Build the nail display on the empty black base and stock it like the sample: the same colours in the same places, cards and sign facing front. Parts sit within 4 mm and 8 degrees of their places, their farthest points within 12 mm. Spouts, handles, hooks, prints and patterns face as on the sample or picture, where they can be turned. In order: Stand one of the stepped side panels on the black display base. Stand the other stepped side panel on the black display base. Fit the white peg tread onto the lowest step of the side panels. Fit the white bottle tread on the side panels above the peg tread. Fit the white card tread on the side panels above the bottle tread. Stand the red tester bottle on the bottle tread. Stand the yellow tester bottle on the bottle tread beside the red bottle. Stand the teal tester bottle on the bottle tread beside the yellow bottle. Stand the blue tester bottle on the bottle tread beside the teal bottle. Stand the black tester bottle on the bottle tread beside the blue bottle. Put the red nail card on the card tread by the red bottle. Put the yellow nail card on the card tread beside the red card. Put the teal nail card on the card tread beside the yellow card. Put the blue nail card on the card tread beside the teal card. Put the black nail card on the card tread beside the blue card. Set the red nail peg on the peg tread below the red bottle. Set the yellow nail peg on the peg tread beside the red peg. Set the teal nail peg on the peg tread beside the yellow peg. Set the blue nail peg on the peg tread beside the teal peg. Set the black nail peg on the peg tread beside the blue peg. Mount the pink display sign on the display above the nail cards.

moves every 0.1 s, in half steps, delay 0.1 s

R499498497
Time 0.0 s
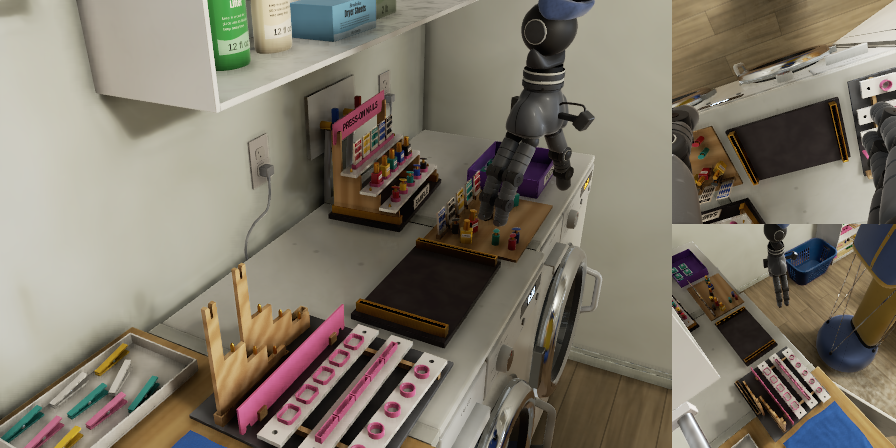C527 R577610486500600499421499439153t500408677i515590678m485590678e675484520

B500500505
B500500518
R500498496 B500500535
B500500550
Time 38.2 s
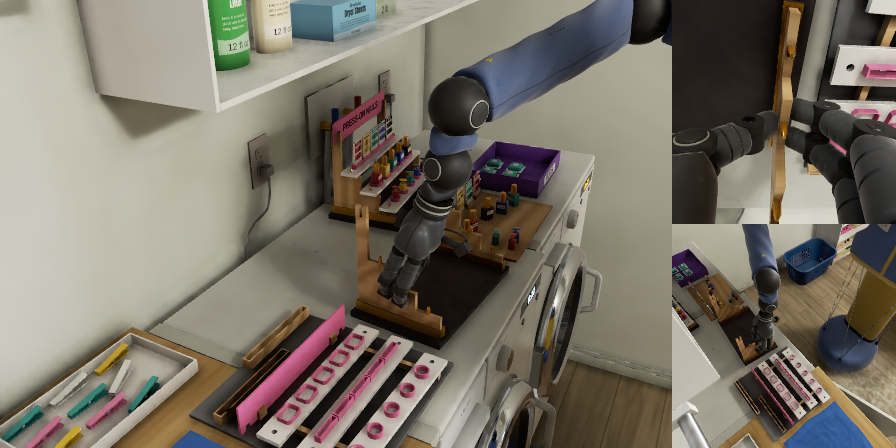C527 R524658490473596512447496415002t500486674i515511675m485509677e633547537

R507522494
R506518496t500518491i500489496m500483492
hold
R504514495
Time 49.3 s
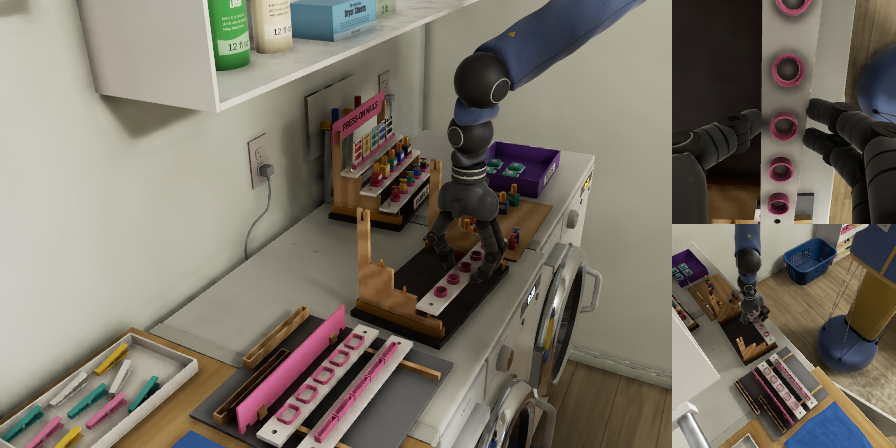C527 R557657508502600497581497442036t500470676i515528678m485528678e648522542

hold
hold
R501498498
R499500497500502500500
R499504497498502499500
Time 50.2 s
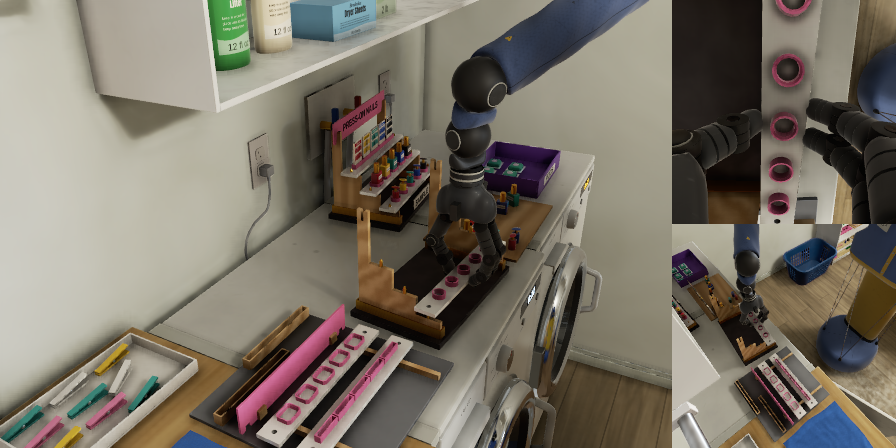C527 R556659509502600497581496441036t500470676i515528678m485528678e647523542

R501510496
R501512496
R503516497
R503516497
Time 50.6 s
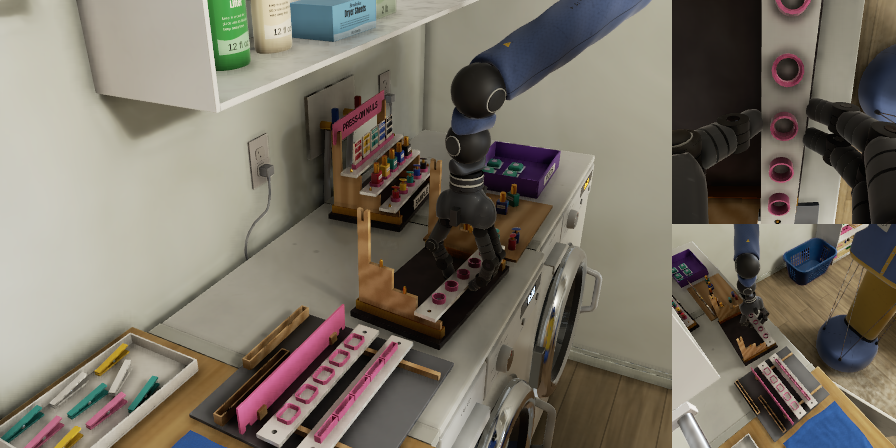C527 R556661509502600497581496441036t500470676i515528678m485529678e647525543

R503516497500500500500
R503514497
Rt500524491
R503510497
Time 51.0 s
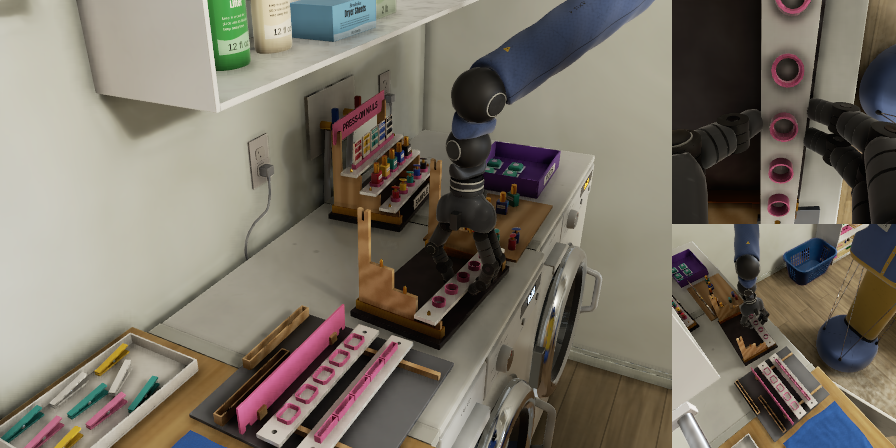C527 R556663509502600497581497441036t500470676i515528678m485528678e647526543

R503506497
R503502497
R501498498
hold
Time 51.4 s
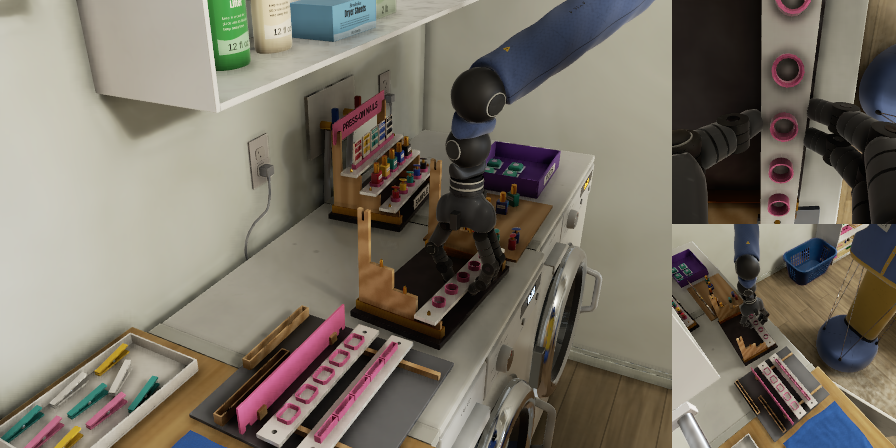C527 R556663509502600496581496441036t500470676i515528678m485528678e647526543

hold
R501498496t500518494i500485496m500486496
R501496496t500506498i500495499m500495499
R501490496t500499500i500501500m500501500
R501482496t500498500i500502500m500502500e499490497
R500466494t500498500i500503500m500503500e501480496
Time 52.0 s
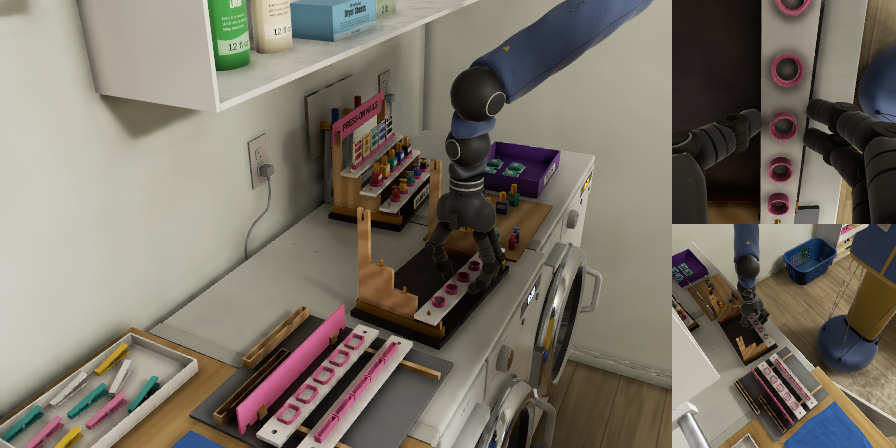C527 R556662509502600496581496441039t500468676i515530678m485530678e647525543

R499452485t500501500i500500499m500501500
R494456464499498497500t500499500i500502500m500502500
R486466439498498495500
R474478409496498494500
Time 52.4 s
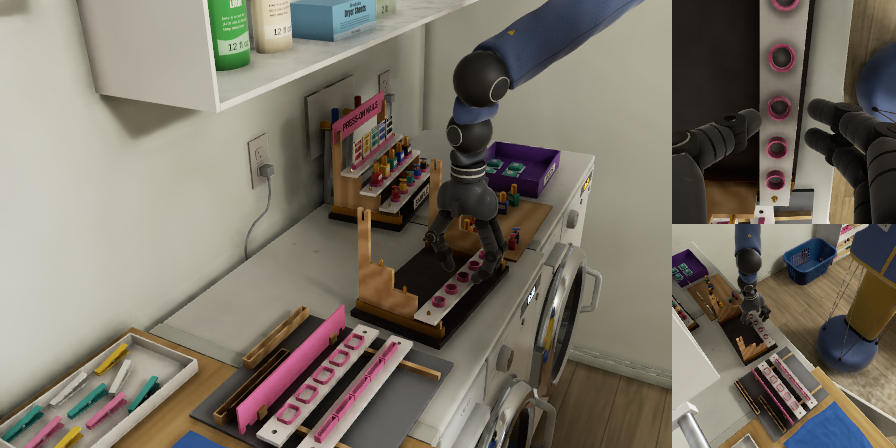C527 R556655505502600496581496442041t500468676i515531678m485531678e647521541

R462484388496498492500e427502450
R451490378496496492500t500499500e412500433
R443492377496496492500
R435498382495496492500
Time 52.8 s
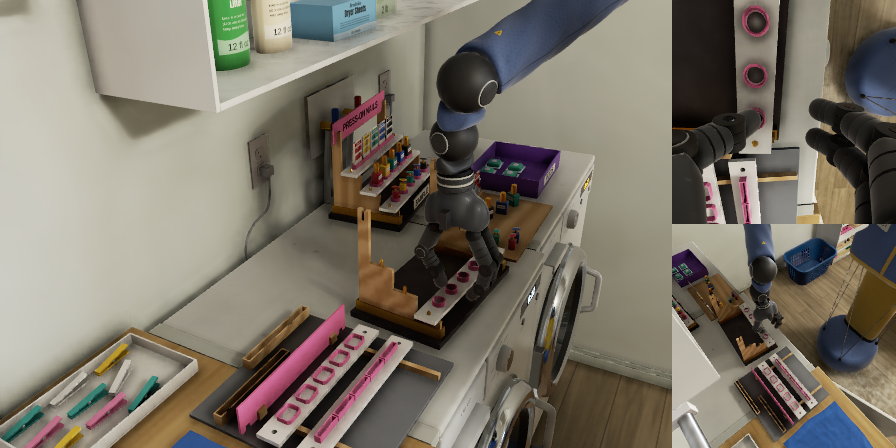C527 R547651481508599493582489444044t500466676i515532678m485532678e627520527

R426502388495496492500
R417510395495496492500e404526403
R411512401496496494500
R403516409496496494500
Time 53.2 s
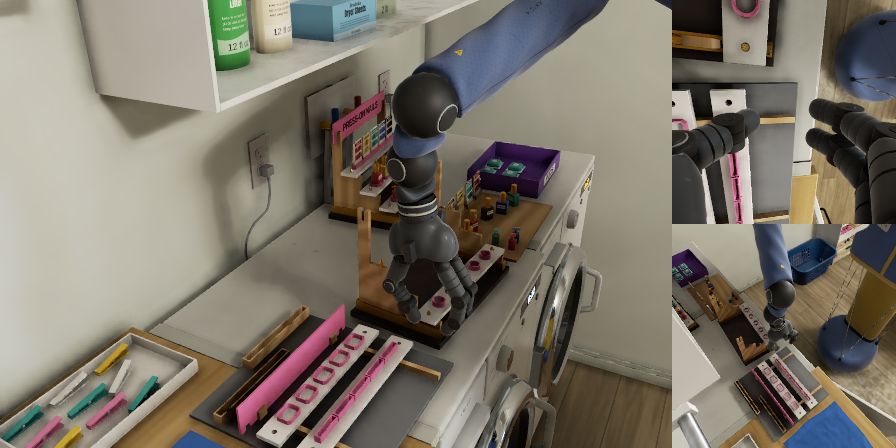C527 R530653458515598490583482447044t500466676i515532678m485532678e607525507

R404520418496498494500
R415520435498498495500
R434518452497498497500
R459510472498498499500
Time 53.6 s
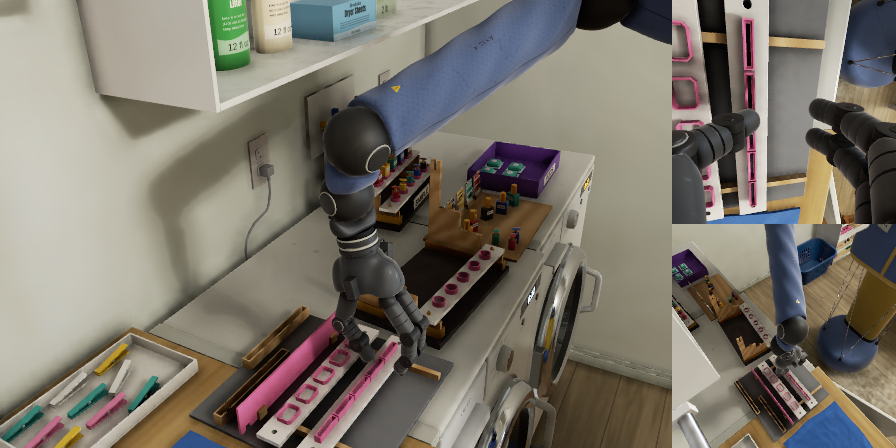C527 R513657444520597487583476449044t500466676i515532678m485532678e594531488

R481504489
R495498496
R500498500
hold
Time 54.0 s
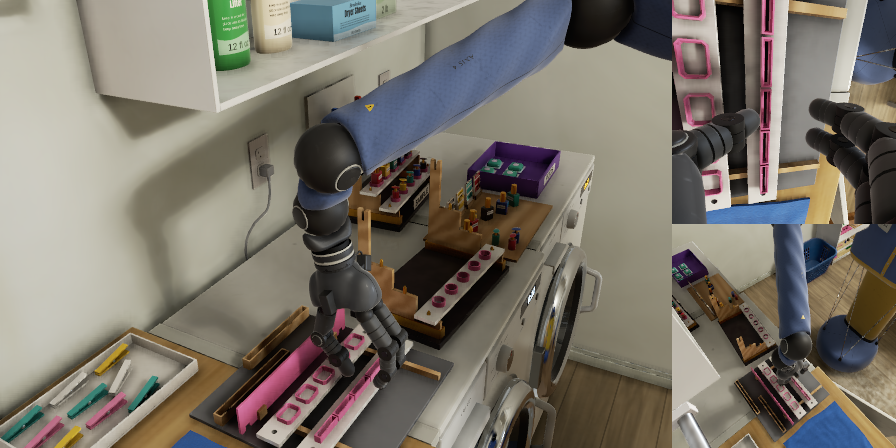C527 R507658440521597487583475450044t500466676i515532678m485532678e589534480

hold
hold
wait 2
R503498499
hold
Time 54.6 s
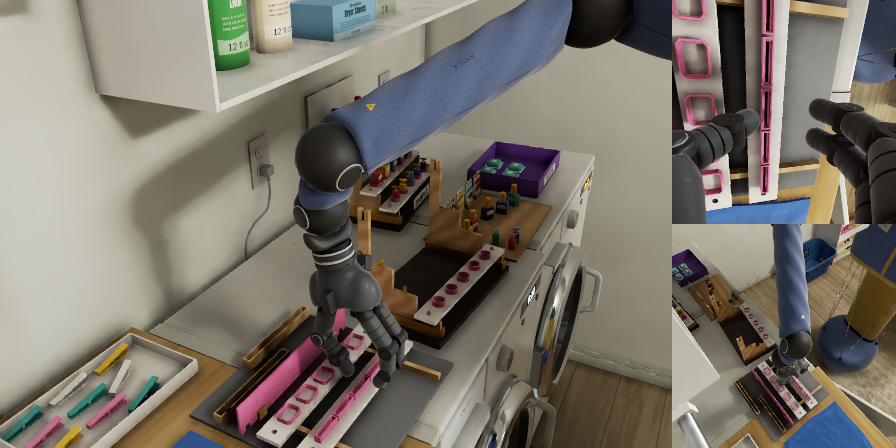C527 R507658440521597487583475450044t500466676i515532678m485532678e590534481

hold
hold
R503504499
R503510499
R501516498
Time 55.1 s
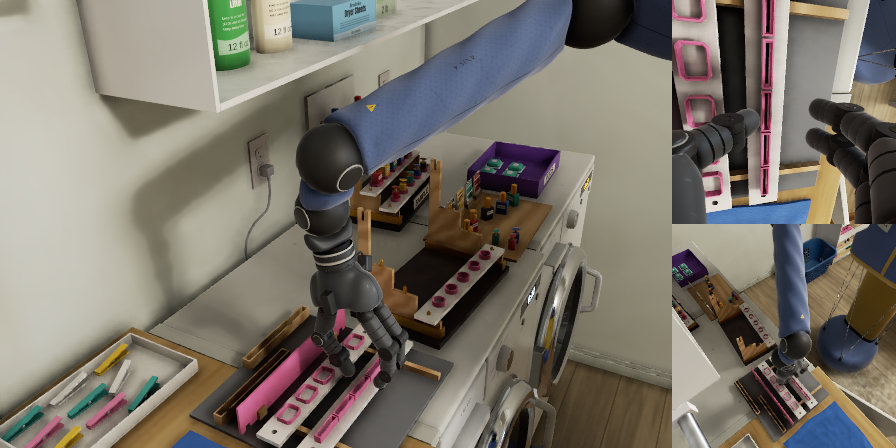C527 R507659440521597487583475450044t500466676i515532678m485532678e590535481

R500518496
R501518496
R503514497
R511506493
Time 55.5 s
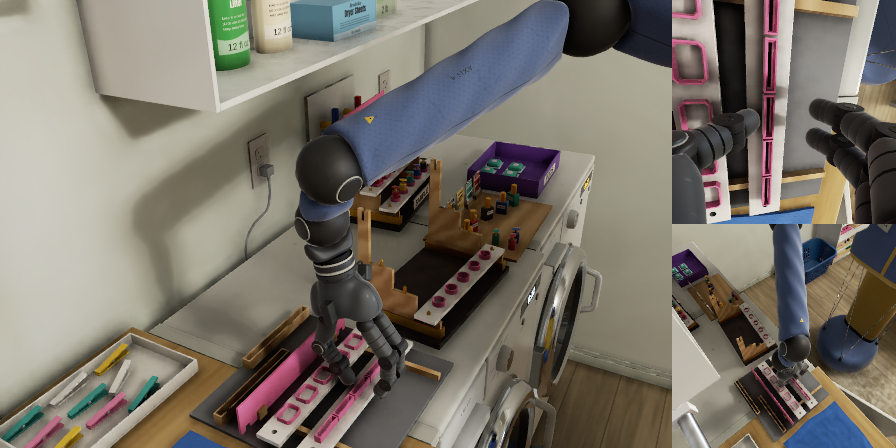C527 R507663440521597487583475450044t500466676i515532678m485532678e589537481

R520500486e501498503
R531496479
R539496474
R536498477
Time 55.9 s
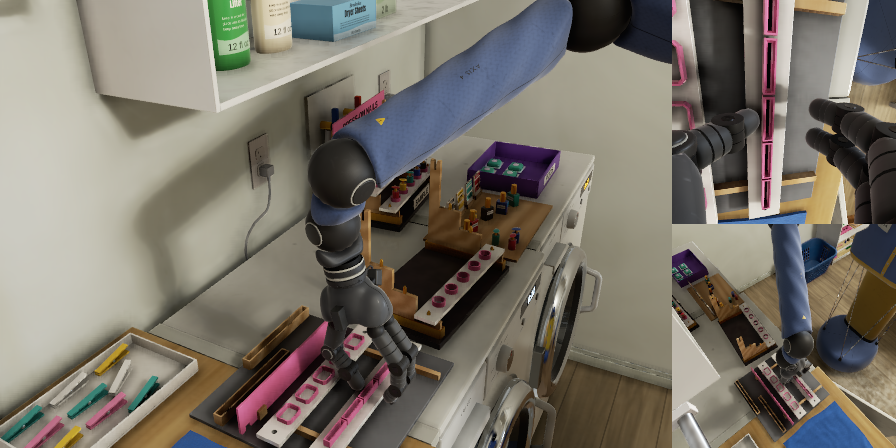C527 R512664438521597487583476450045t500465676i515532678m485532678e590536483

R526498482
R512498490
Rt500501501
R501498496
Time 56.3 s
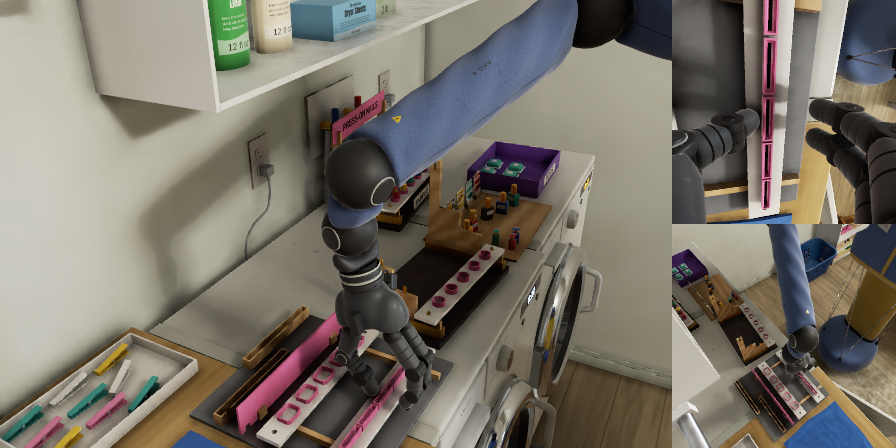C527 R516664435520597487583476450045t500465676i515532678m485532678e592536487

Rt500501500
hold
R503492499
R501484498
R499476497
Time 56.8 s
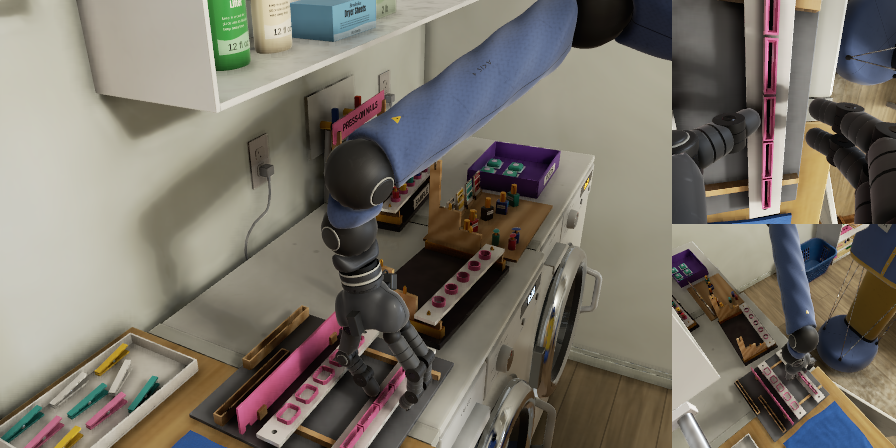C527 R516663435521597487583475450044t500466677i515532678m485532678e592535487

R496472500
R484478509
R468490518
R450498526501500498500
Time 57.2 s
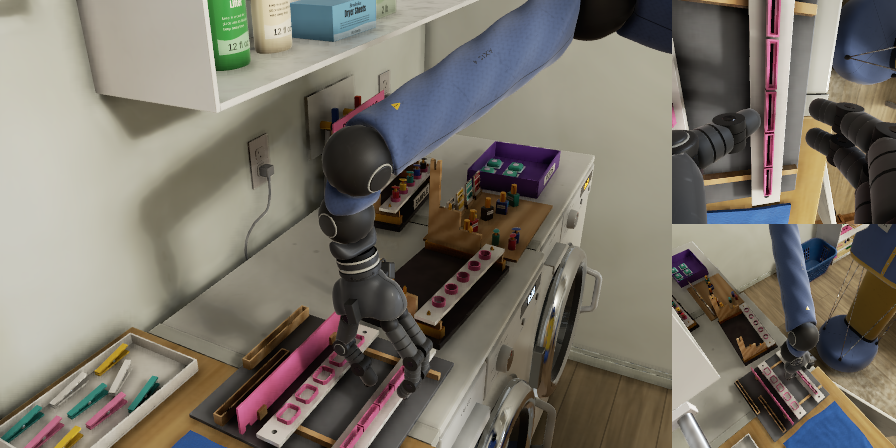C527 R514659436520597487583476450044t500466677i515532678m485533678e592533486

R436498536
R436496534
R446496531
R465496521
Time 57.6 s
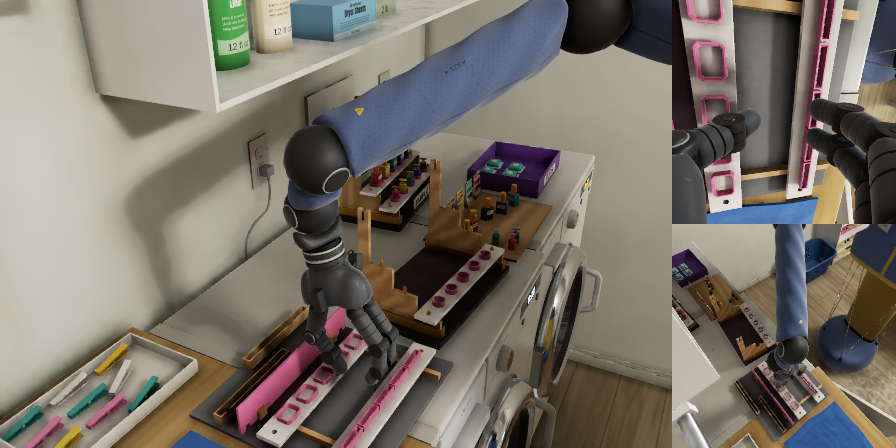C527 R501659444522597486583474450044t500466677i515532678m485533678e586537473

R481496510
hold
hold
hold
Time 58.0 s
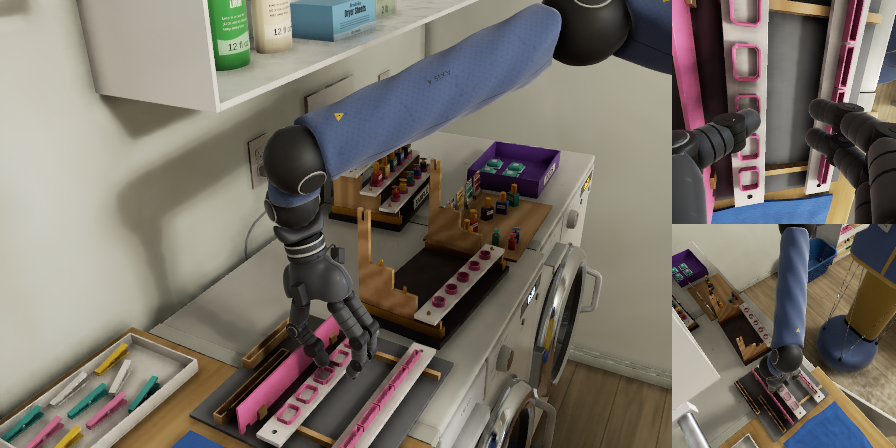C527 R497659446521597487583475450044t500467677i515532678m485533678e585538470

R503504499
R503510499
R503518497
R503520497
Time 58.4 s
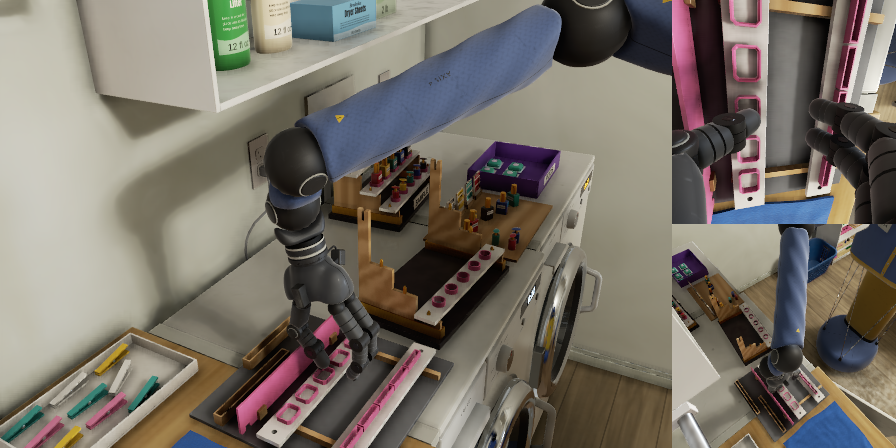C527 R497660446521597487583475450044t500467677i515532678m485533678e585539470

R503518499
R503512499
R507506494
R514502490t500499500
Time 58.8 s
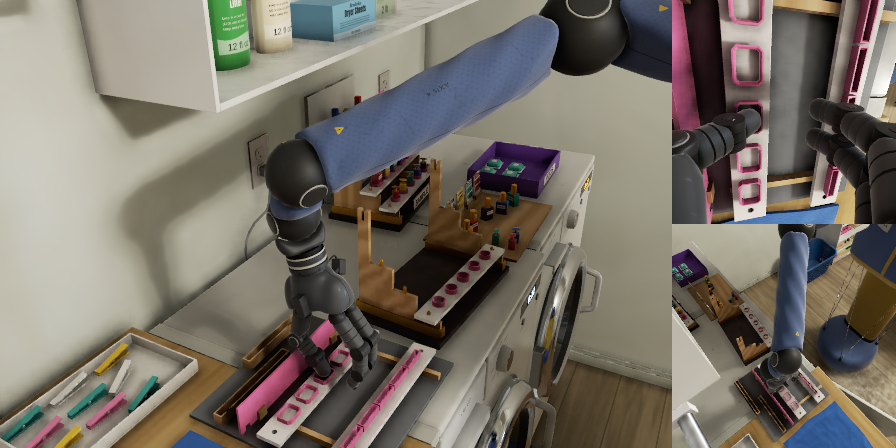C527 R497664446521597487583475450043t500467676i515532678m485533678e584541470

R521502489500500500500t500498501
R524502486
R523502485t500498501
R517502487t500498501
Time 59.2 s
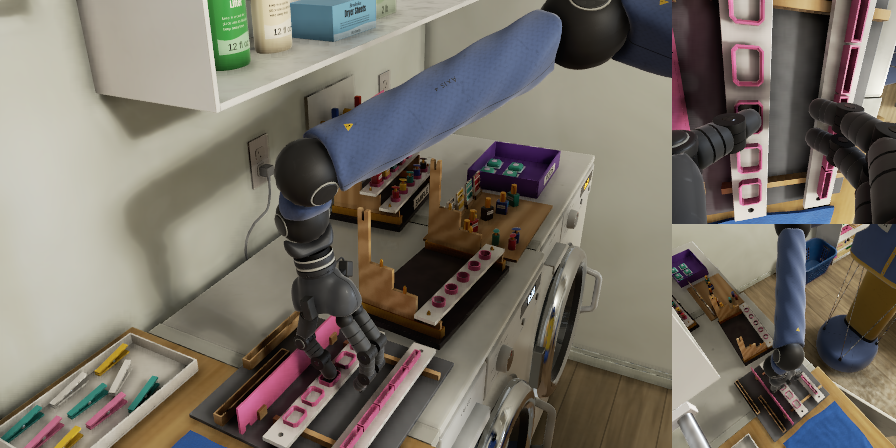C527 R500664445520597487583476450043t500467676i515532678m485533678e586540474

hold
R507502494t500498501
hold
hold
R503498497
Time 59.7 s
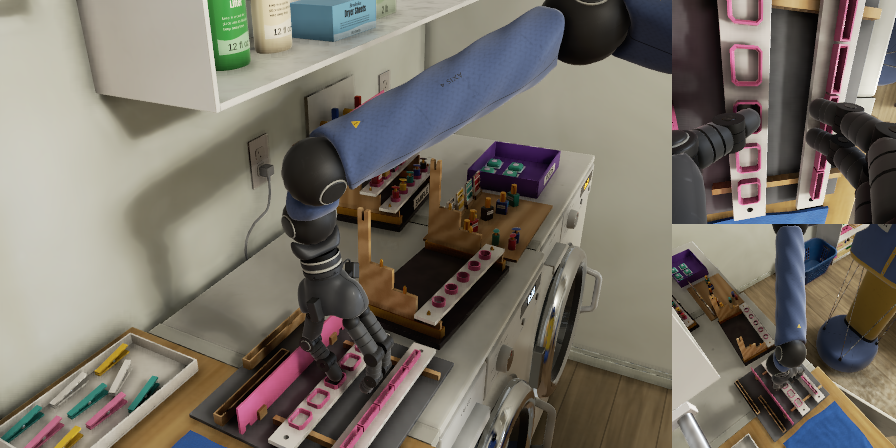C527 R502664443520597487583476450044t500466677i515532678m485533678e587539476

R503492497t500496500i500503500m500502500
R503476497t500496500
R501462498501500503500t500498500i500502500
R492468504505500508500
R486488510510500514500t500501500
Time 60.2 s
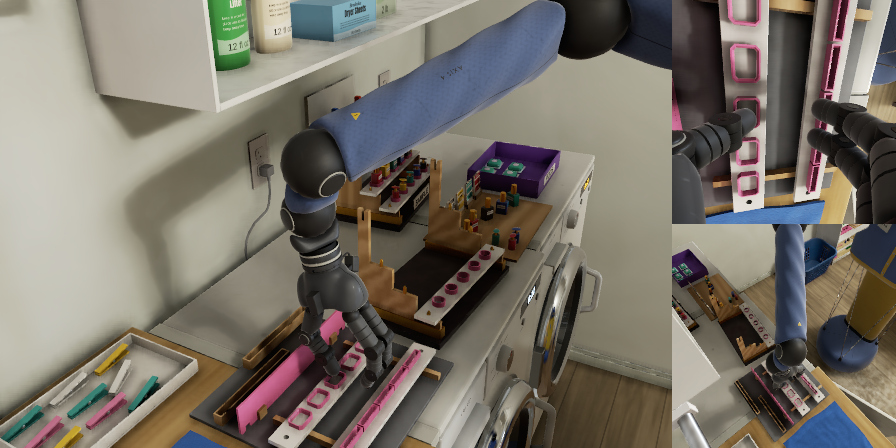C527 R502660443520597487583477450050t500462677i515535678m485534678e588536477

R477508511512500519500e509492516
R474522512513500524500
R480520508510500519500
R490512505507500511500
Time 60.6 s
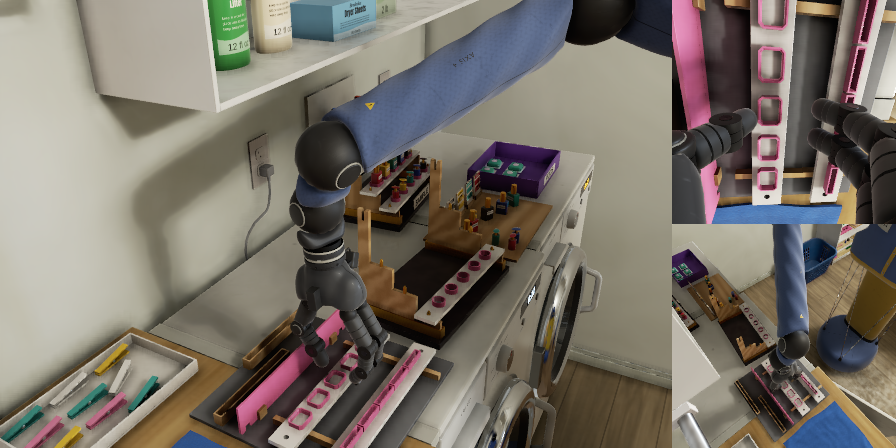C527 R496661447505600496585493448049t500463677i515535678m485534678e590534482

hold
hold
hold
R501506498
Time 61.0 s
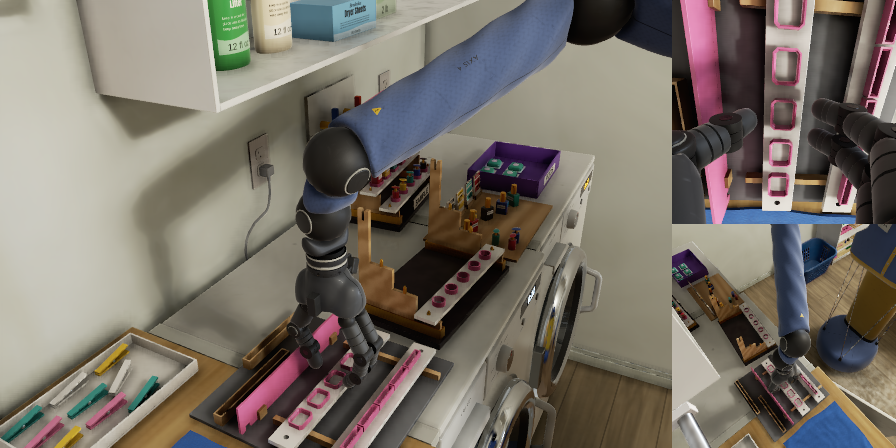C527 R495662447502600498586497448049t500463677i515535678m485534678e590534483

R501514498499502502500
R501520496
R501520498
R501518498
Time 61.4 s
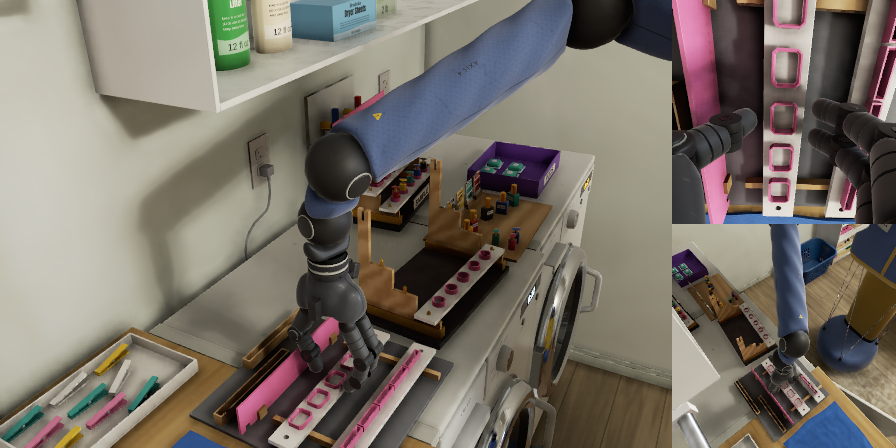C527 R495666447502600498585497448049t500463677i515535678m485534678e590537483

R501516498t500505500i500496500m500496500
R501510496t500506500i500495500m500495500
R501504496t500506500i500495500m500495500
R501500498t500506500i500495500m500495500
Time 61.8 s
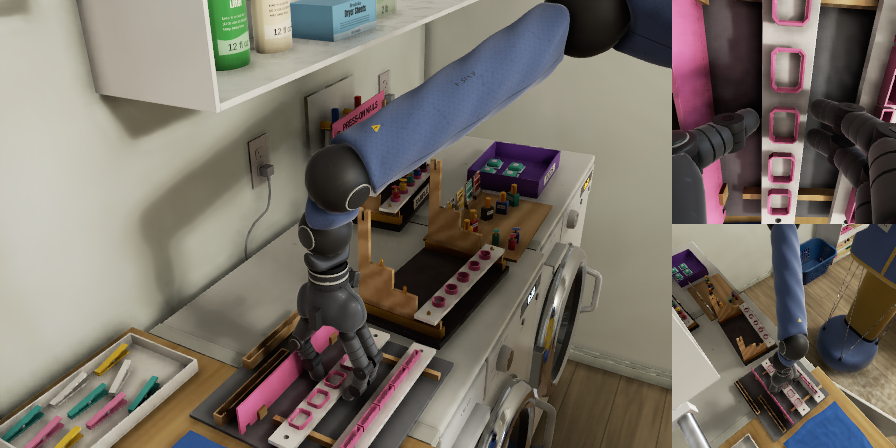C527 R495669447502600498585497448041t500468677i515531678m485531678e590539483

R501500498t500501500i500495500m500499500
R501502498t500505498i500496499m500496499
Rt500514495i500490497m500489497
Rt500523492i500484495m500483495
Rt500524491i500483494m500482494
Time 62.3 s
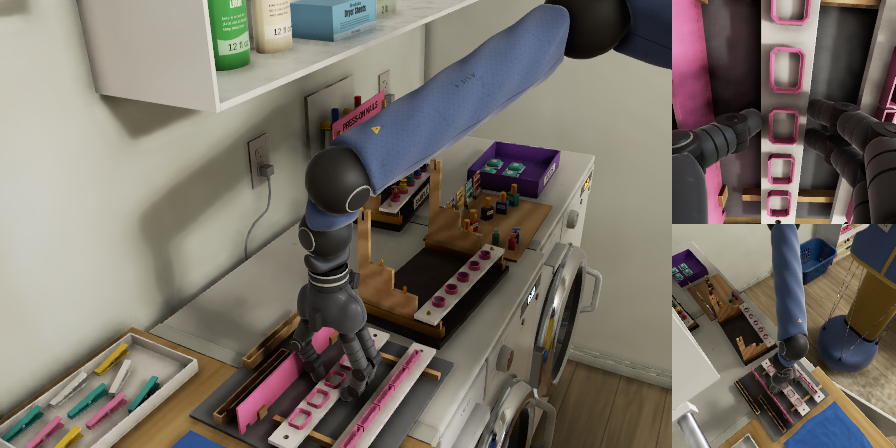C527 R495670448502600498585497448036t500470676i515529678m485529678e590539483

R501500496i500483495
hold
R501498496
R501492498
R501484498
R503466497
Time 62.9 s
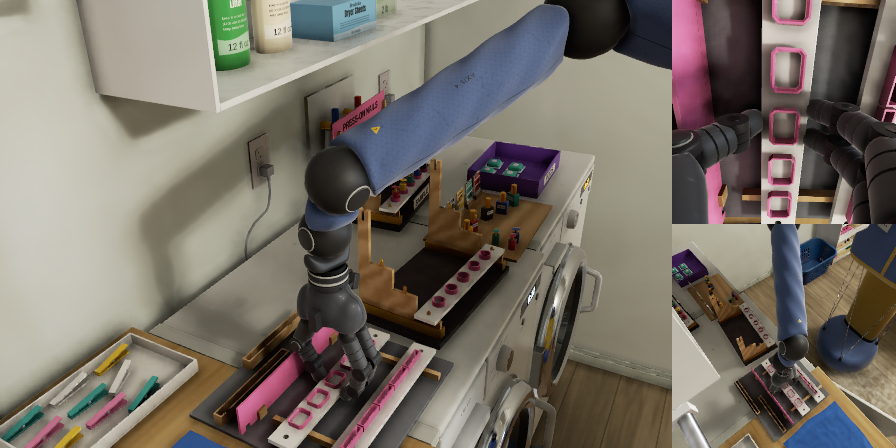C527 R495669448502600498585497448036t500471676i515529678m485529677e590539483

R507450492
R518442481
R534444472
R559444466
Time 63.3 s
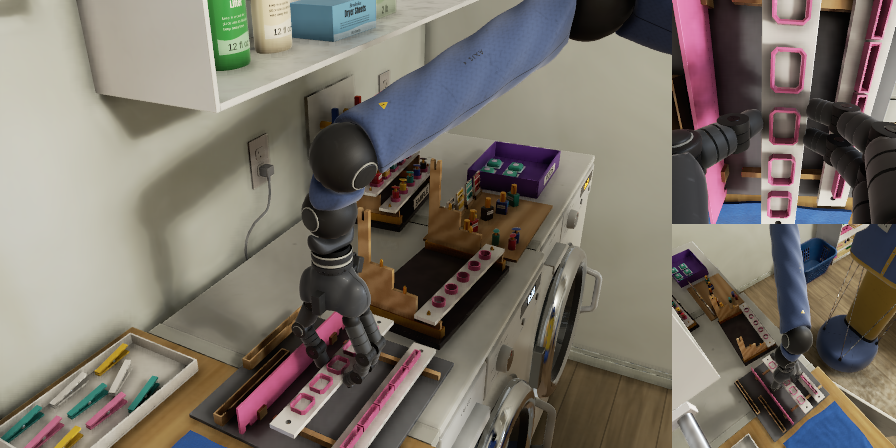C527 R499658444501600498585498448036t500471676i515529678m485529678e593531486

R581440466501502498500e532450540
R597440491
R604446523501504498500
R598460564
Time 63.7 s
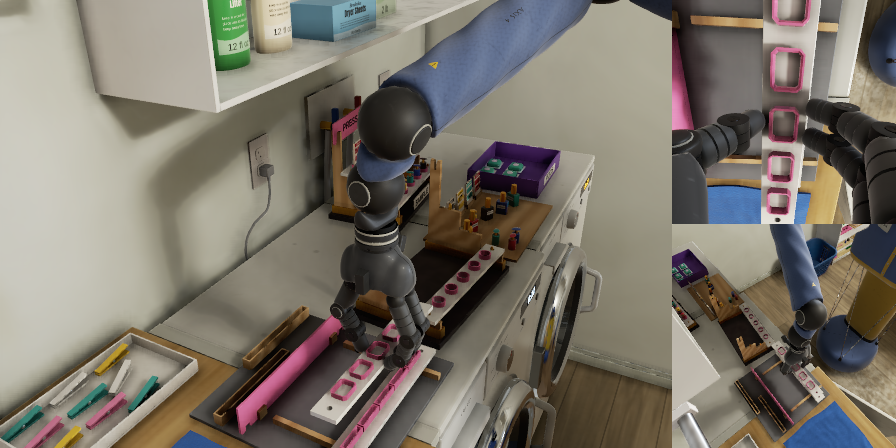C527 R518647443501600499584499446035t500471676i515529678m485529677e603520499

R584472591499502497500
R568486610499502497500e575486587
R557494617499504497500e572490578
R550500619e566498569
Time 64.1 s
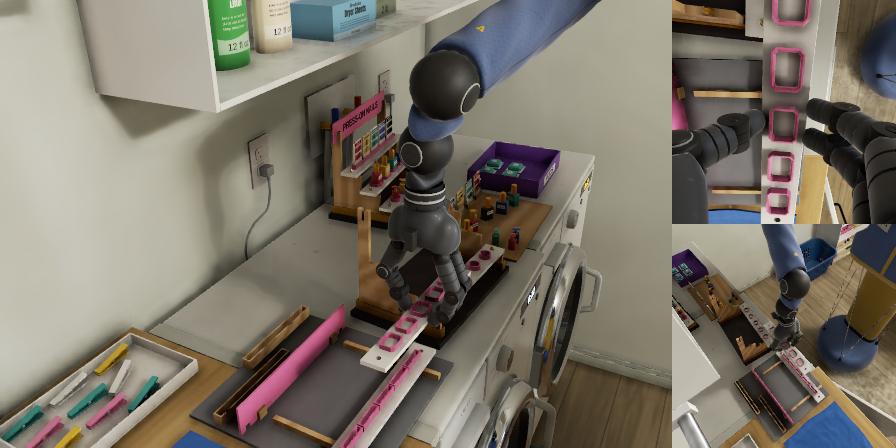C527 R533643465501600498583498444035t500471676i515529678m485528677e619515518

R545504621501502498500e566502565
R538504623501502498500e561508559
R534506623501504498500e556508550
R530508622e554508545
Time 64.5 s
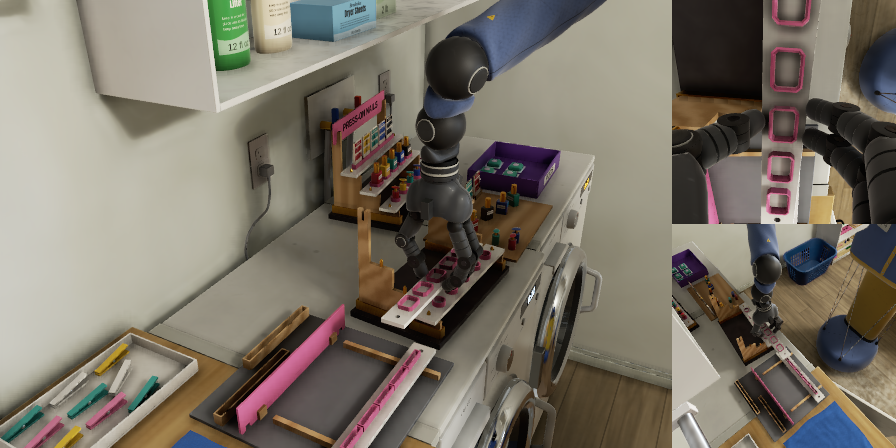C527 R541645488501600498582498443035t500471676i515528678m485528677e630515528

R527510617e549514541
R522508597502502501500e538512531
R517506575
R509502544
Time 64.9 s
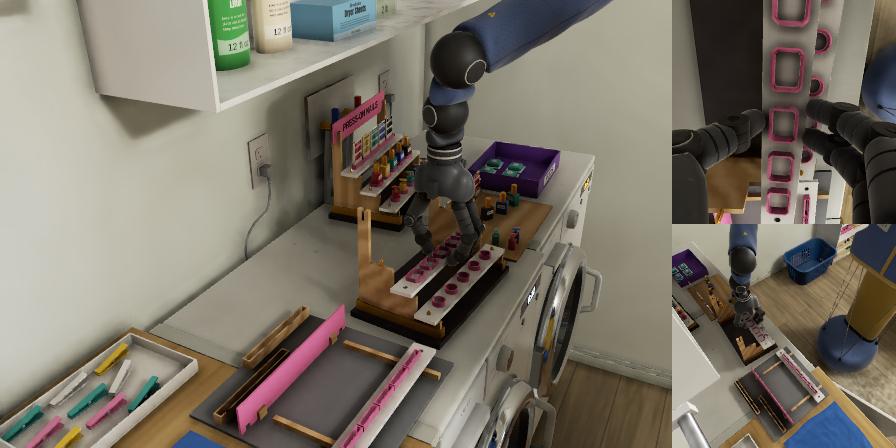C527 R546647511501600498581497442035t500471676i515528678m485528677e642517537

R504500518i500482494
R500498504
hold
hold
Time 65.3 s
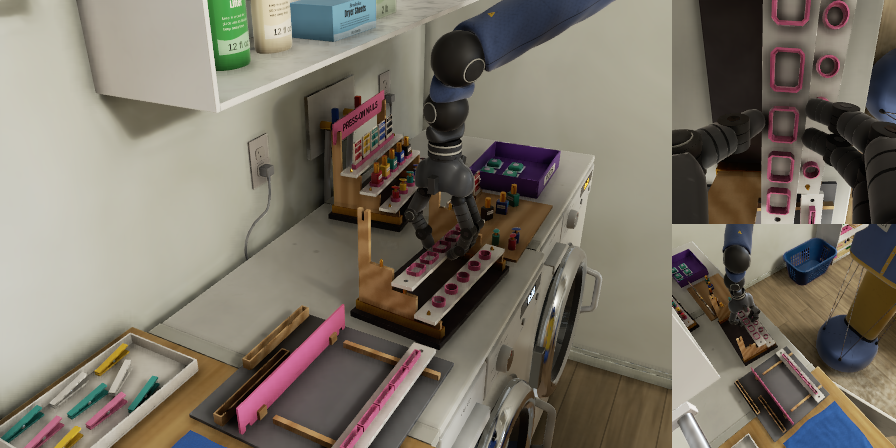C527 R547648516501600498581498442035t500471676i515528678m485528677e644517539

hold
hold
hold
R500494496
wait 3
R501498498501502503500
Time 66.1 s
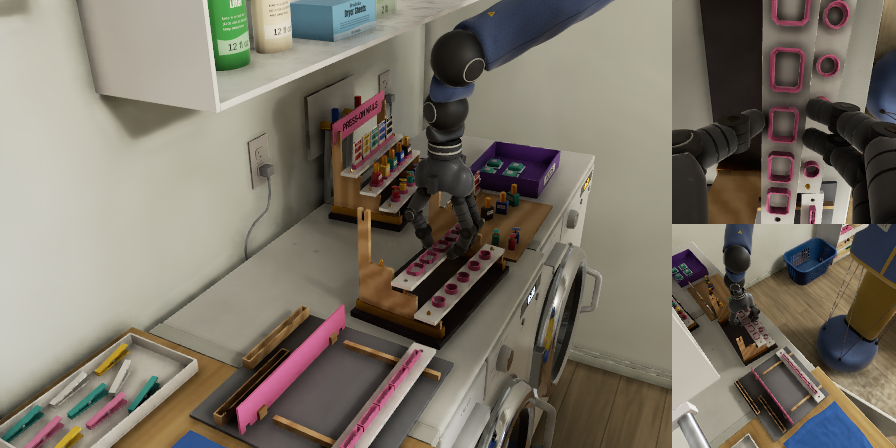C527 R546648516501600498581498442035t500471676i515528678m485528677e644517539

R501498498502502505500
R503500499504500508500
R503500499504500508500
R501502498
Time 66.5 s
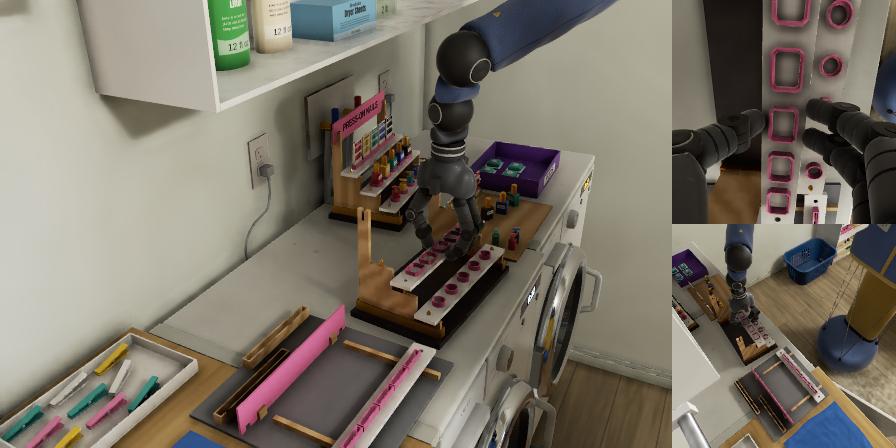C527 R547649516497600500581503441035t500471676i515528678m485528677e647518540

R501506496
R501508496
R501510496
R501512496
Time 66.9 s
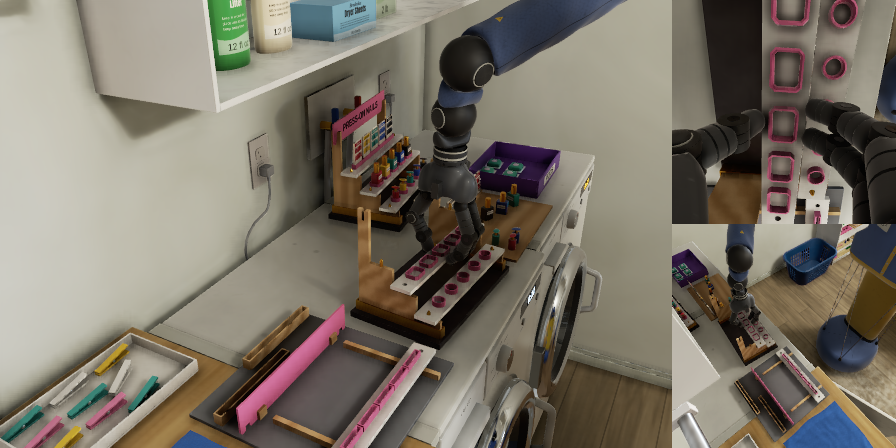C527 R546651516496600501581503441035t500471676i515528677m485528677e646519541

R501516496
R501516496
R504516495
R504514495
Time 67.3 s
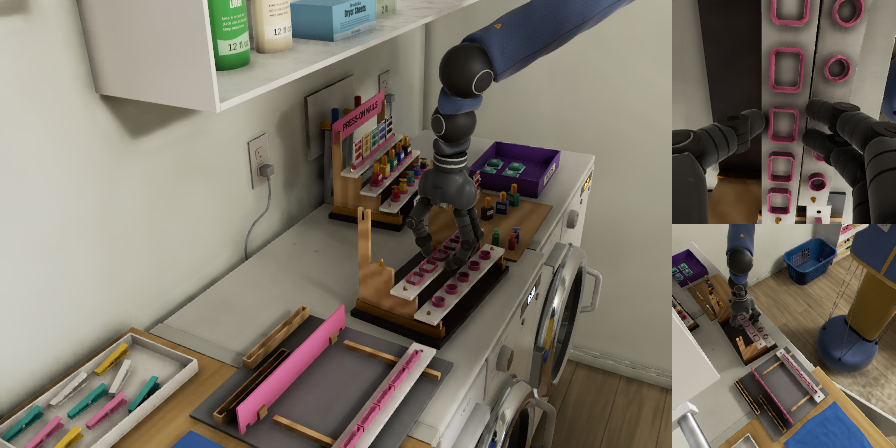C527 R547653516496600501581504441035t500471676i515528677m485528677e646521541

hold
R503510497
R501506496
R501502498
R501498498
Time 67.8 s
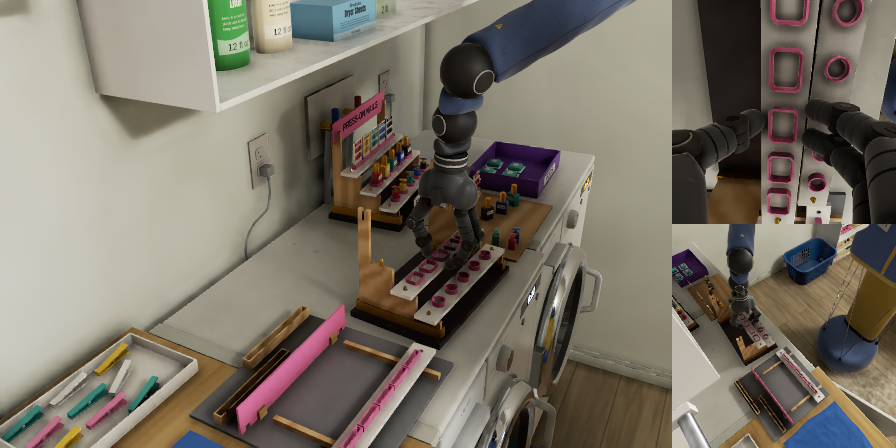C527 R547653516496600501581504441035t500470676i515528677m485528677e646521541

hold
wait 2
R501498496t500512497i500491498m500491498
R501496496t500501500i500499500m500499500
R501494496t500499500i500501500m500501500
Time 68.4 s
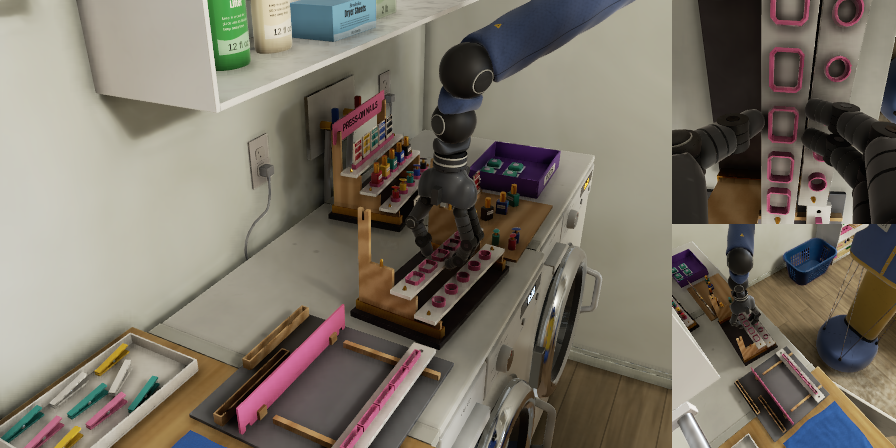C527 R546653516496600501581504441036t500470676i515528677m485528677e646521541

R501488496t500498500i500503500m500503500e495496496
R500472496t500497500i500503500m500503500e496482492
R499454491e498480493
R494452476t500497500i500503500m500502500e493480489
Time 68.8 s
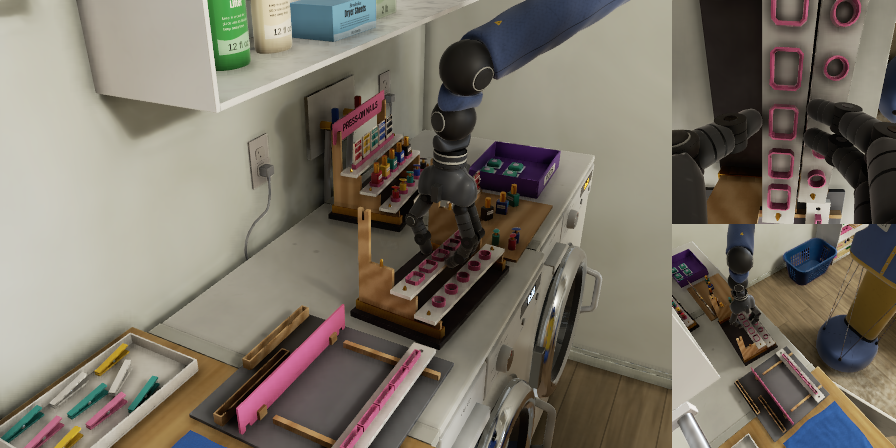C527 R546650516496600501581503441042t500467676i515531678m485531678e647517540

R484462458501498498500m500502500e477486481
R472474430i500502500m500502500e456492469
R464480408501498498500t500499500e444498460
R457488390499496497500i500501500e434502452
